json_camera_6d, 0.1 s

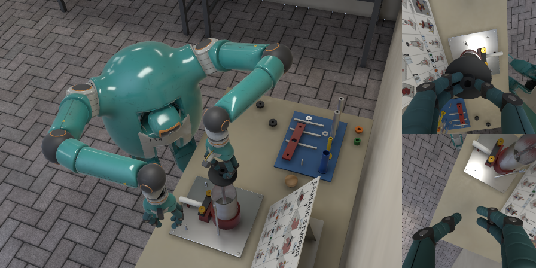R -101 255 1315, 9 62 78, 99 -16 1, 27, tips 0 -22 145, 12 22 147, -12 21 147. L 65 110 1409, 10 64 76, -80 -40 44, 18, tips 0 17 144, 12 -19 146, -12 -17 146. Base. Camera 1463, -10 -63 -77
{"right": {"position": [-0.101, 0.255, 1.315], "rotation": [-0.132, -0.767, 0.628, 0.987, -0.160, 0.012], "gripper": 0.027, "thumb": [0.000, -0.022, 0.145], "index": [0.012, 0.022, 0.147], "middle": [-0.012, 0.021, 0.147]}, "left": {"position": [0.065, 0.110, 1.409], "rotation": [-0.586, 0.660, -0.471, -0.804, -0.400, 0.440], "gripper": 0.018, "thumb": [0.000, 0.017, 0.144], "index": [0.012, -0.019, 0.146], "middle": [-0.012, -0.017, 0.146]}, "base": [0.000, 0.000, 0.000]}

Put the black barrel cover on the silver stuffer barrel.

{"right": {"position": [-0.101, 0.254, 1.315], "rotation": [-0.132, -0.767, 0.628, 0.987, -0.160, 0.013], "gripper": 0.027, "thumb": [0.000, -0.023, 0.145], "index": [0.012, 0.021, 0.147], "middle": [-0.012, 0.022, 0.147]}, "left": {"position": [0.062, 0.115, 1.417], "rotation": [-0.598, 0.653, -0.465, -0.796, -0.411, 0.445], "gripper": 0.003, "thumb": [0.000, 0.003, 0.138], "index": [0.012, -0.008, 0.142], "middle": [-0.012, -0.004, 0.142]}, "base": [0.000, 0.000, 0.000]}
